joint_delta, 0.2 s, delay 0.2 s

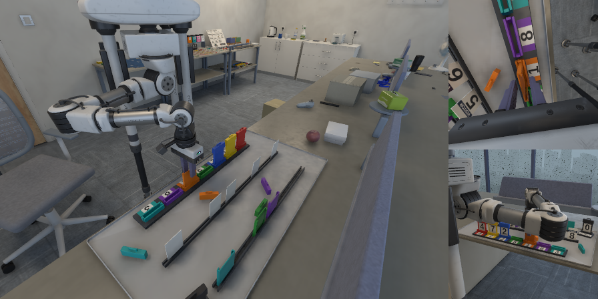R joints 69 85 -88 133 88 -94 -51, 592 -13 83, 0 1 -100, -91 -42 0, 26. Torso joints 580. Base. Camera 1147 -172 567, -73 39 -56, 46 89 2

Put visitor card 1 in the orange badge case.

R480515539500537482521500 B500500500
